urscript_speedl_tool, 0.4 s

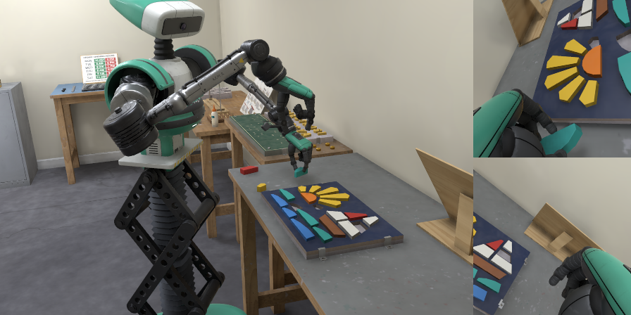R 135 302 1117, 1 100 0, 97 -1 23, 27, tips 15 18 125, 15 76 126, 7 44 74, -10 40 66, -21 39 60. L 207 603 1634, 1 100 -2, -73 2 68, 12, tips 15 -28 124, 15 -66 125, 7 -43 69, -10 -41 62, -21 -39 56. Base. Camera 1522, -2 32 95, 100 5 0

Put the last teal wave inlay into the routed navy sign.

speedl(in_tool([0.000, 0.000, 0.000, 0.00, 0.00, 0.00]), a=5) # right
rq_move(183) # right
set_thumb([0.000, 0.000, 0.000]) # right
set_index([0.000, 0.000, 0.000]) # right
set_middle([0.000, 0.000, 0.000]) # right
set_ring([0.000, 0.000, 0.000]) # right
set_little([0.000, 0.000, 0.000]) # right
speedl(in_tool([0.131, -0.092, 0.002, -0.01, 0.05, 1.36]), a=5) # left
rq_move(255) # left
set_thumb([0.000, 0.000, 0.000]) # left
set_index([0.000, 0.000, 0.000]) # left
set_middle([0.000, 0.000, 0.000]) # left
set_ring([0.000, 0.000, 0.000]) # left
set_little([0.000, 0.000, 0.000]) # left
set_base([0.000, 0.000, 0.000])
